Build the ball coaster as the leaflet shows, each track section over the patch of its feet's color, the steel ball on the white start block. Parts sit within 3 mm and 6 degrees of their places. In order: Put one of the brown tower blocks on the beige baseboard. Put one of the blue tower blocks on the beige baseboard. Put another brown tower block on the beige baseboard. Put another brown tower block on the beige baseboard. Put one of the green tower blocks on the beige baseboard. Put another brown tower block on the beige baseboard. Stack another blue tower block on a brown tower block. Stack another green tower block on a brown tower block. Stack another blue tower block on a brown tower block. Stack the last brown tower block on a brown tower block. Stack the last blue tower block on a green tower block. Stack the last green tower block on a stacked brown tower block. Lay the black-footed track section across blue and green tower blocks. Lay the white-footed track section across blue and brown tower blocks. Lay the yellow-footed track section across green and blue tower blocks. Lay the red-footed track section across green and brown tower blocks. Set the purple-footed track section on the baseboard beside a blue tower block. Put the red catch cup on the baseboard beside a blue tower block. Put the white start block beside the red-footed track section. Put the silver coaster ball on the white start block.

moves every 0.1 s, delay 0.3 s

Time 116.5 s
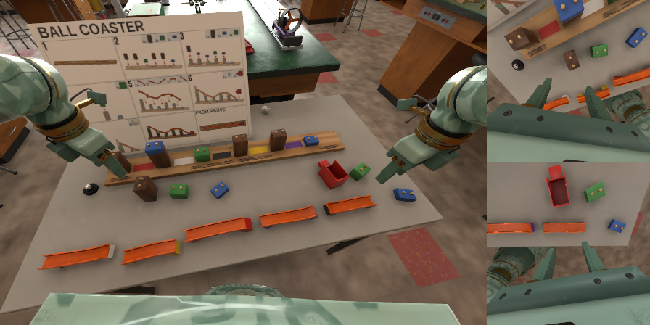C554 R587592309500600500592500540050e635541255 L420592314500600500590500455064e369542263 E501554

B490528481
B492522485
B494516489
B497509494
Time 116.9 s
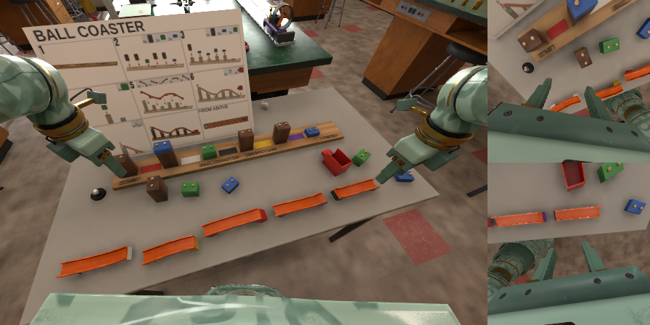C554 R587592309500600500592500540050e635541255 L420592314500600500590500455064e369542263 E501554

hold
hold
hold
hold
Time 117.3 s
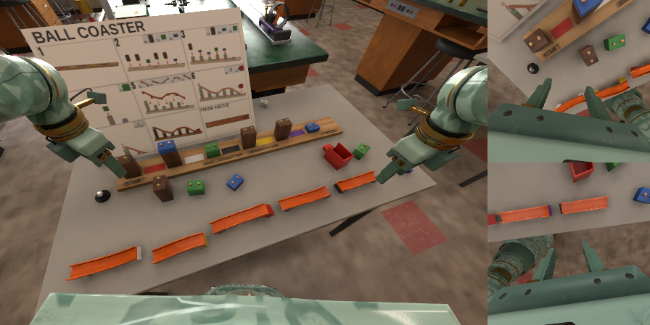C554 R588592309500600500592500540050e635541256 L420592314500600500590500455064e369542264 E501554

R503503507501499501500
R508507517503497501500
R513512529505495502500
R517515538507494504500
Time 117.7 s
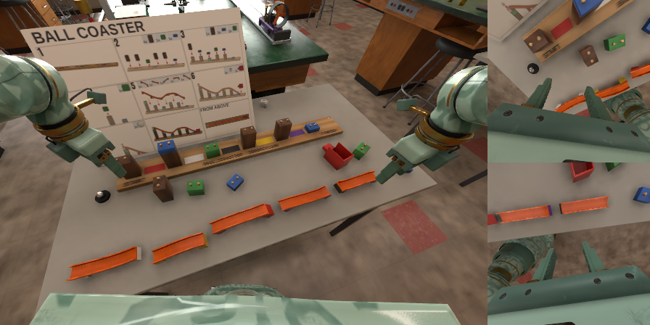C554 R587592309500600500592500540050e635541255 L420592314500600500590500455064e369542263 E501554

R519518543509493504500
R520518546509492504522
R521518547509492505500
R521519547509492505500
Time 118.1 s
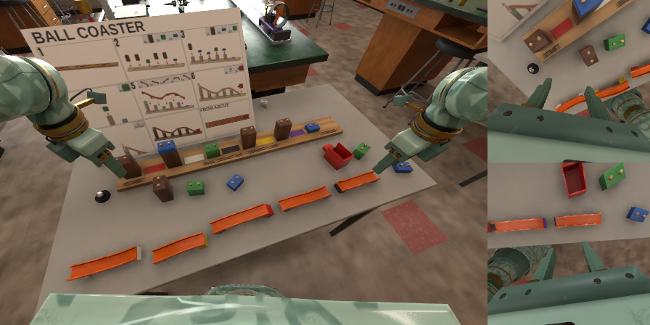C554 R593597321496600506589501546050e634544257 L420592314500600500590500455064e369542263 E501554

R520519547509492505500
R519519546509492506500
R518522543509492506500
R516524537508493505500
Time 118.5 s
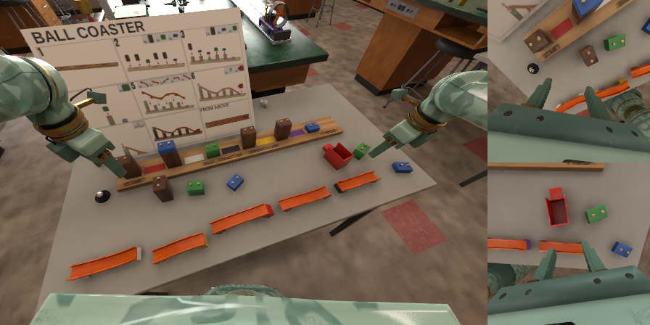C554 R602605342487598517582501557050e630551264 L420592314500600500590500455064e369542263 E501554

R510523523506496502500
R504519510
R501510502
R500502500501500500500
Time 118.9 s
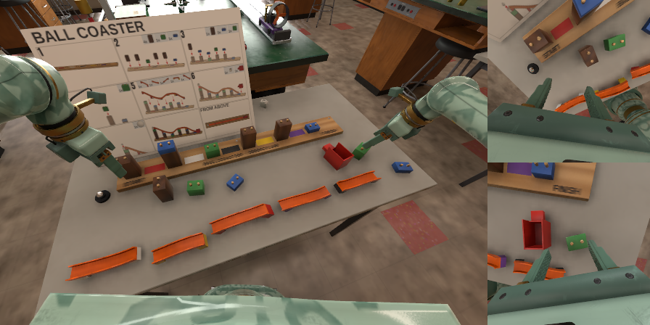C554 R610615361475594525575502567072e621558275 L420591314500600500590500455064e369542263 E501554

hold
R500500500
hold
hold
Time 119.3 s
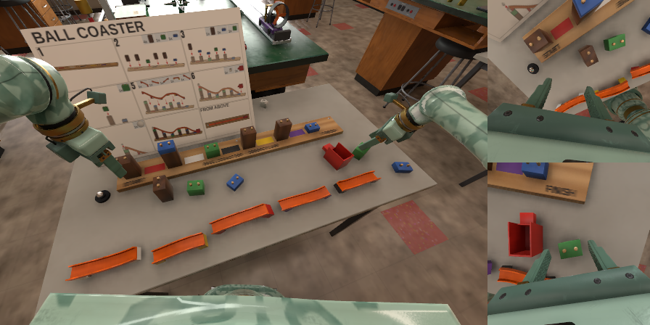C554 R611621363475593528574500568072e618561277 L420592314500600500590500455064e369542263 E501554

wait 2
R500506500500501500500
R499515500
R499523500501501501500
R500527499
